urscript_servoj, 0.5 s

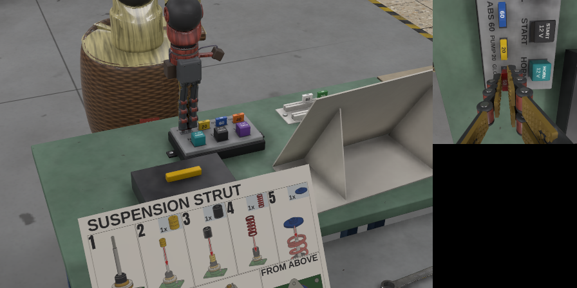R joints -5 8 30 94 0 48 87, 566 46 896, 0 0 -100, 99 14 0, 8. Torso joints 120. Camera 1929 -206 1745, -81 19 -55, 23 97 0
servoj([-0.0853, 0.1395, 0.5226, 1.6485, -0.0011, 0.8292, 1.5132])
rq_move(240)
set_torso([0.120])

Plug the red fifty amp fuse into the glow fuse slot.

servoj([-0.0844, 0.1580, 0.5354, 1.6454, -0.0010, 0.8036, 1.5116])
rq_move(255)
